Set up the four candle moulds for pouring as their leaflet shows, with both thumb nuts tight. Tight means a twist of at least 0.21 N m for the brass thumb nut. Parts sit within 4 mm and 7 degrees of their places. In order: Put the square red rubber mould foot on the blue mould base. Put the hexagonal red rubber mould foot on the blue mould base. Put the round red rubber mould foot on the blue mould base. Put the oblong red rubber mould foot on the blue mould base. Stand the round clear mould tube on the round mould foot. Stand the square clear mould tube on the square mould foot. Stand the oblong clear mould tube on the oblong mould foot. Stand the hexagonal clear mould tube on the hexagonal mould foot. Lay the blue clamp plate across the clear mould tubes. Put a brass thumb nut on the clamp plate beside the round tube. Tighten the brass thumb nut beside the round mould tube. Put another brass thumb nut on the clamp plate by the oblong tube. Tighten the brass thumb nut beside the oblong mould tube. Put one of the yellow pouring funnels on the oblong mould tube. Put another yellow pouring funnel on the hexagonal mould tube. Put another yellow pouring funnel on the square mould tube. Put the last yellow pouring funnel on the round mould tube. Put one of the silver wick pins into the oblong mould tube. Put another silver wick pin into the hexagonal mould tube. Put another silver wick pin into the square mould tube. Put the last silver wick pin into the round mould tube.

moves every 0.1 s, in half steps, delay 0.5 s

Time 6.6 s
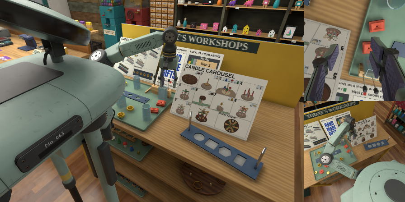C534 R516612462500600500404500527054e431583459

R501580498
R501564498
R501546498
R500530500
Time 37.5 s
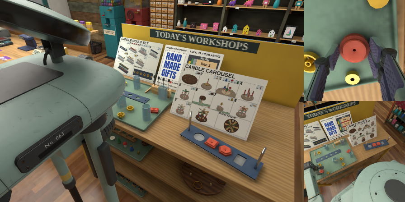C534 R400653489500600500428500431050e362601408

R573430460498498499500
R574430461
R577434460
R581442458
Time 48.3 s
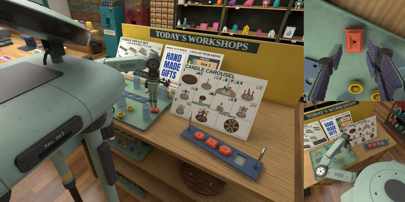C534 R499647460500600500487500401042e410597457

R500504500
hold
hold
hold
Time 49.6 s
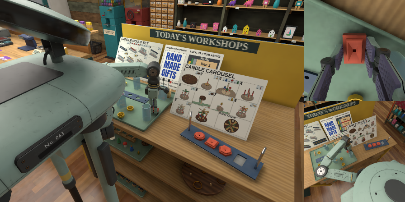C534 R499654460500600500488500401036e409600458

hold
R500482500
R500460500
R503434499
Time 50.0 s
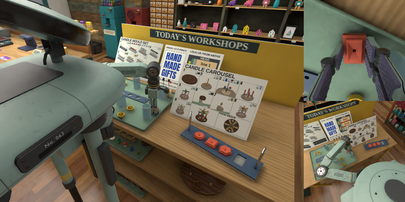C534 R499654460500600500487500401036e409600458

R511422497500498500500e517468498
R539424487499492502500
R572438478499486502500
R594450470500480500500
R601460467501478498500
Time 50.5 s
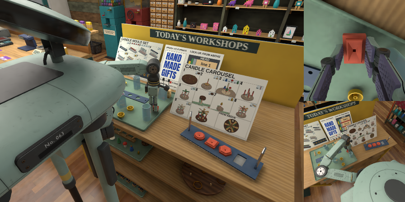C534 R500647460500600500487500401036e410596457

R600464464501480498500
R598466463500480500500
R599468459500478500500e604484498
R599472454501478498500e606502499
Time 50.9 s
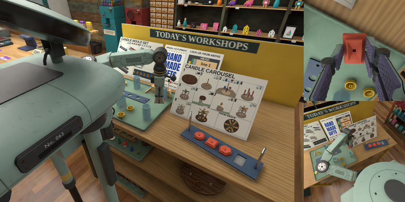C534 R513633456499600500497500400036e424587459

R598480447501478498500e603498491
R597488442501476498500
R592496434501476498500
R586502429501476498500e591504473
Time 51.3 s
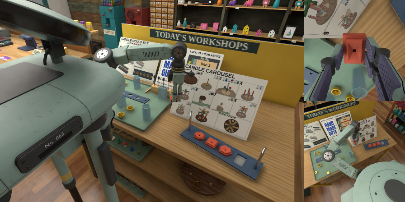C534 R534625448499600500513500401036e446580459

R582510422499476497500e594520475
R577514419499476497500e588516469
R570516415501476498500
R562518409501476498500
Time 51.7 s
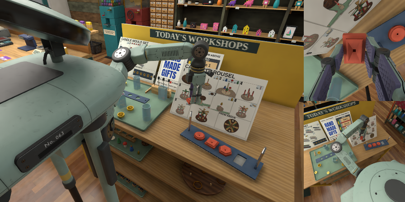C534 R554622436499600500530500404036e468578455

R557520406501478498500
R554522404498478499500
R549522404498478499500
R546524402500478500500
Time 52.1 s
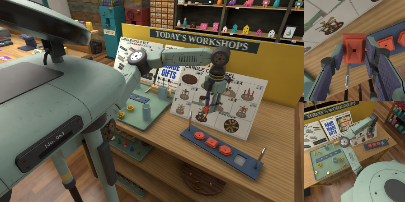C534 R571625418499600500546500411036e488580448

R544524396501478498500
R539528401499480497500
R532542417499484497500
R525556438500488500500
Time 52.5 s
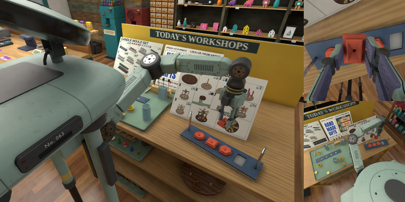C534 R582629398499600500560500420036e502581437

R514562467500492500500
R504558489
R498546499
R499532502
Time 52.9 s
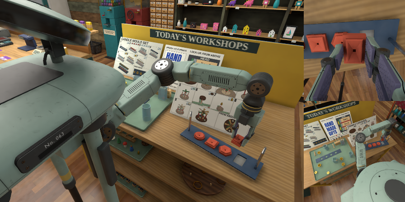C534 R591636378500600500571500430036e514583424

hold
R500504500
hold
hold
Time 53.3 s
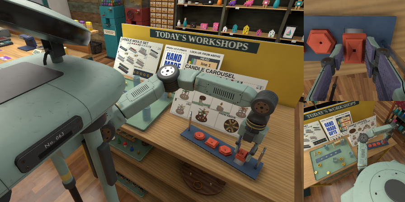C534 R593648373500600500574500433036e518588423

R499502502
R499504502
R499508502
R499510502
R500510500
R500510500
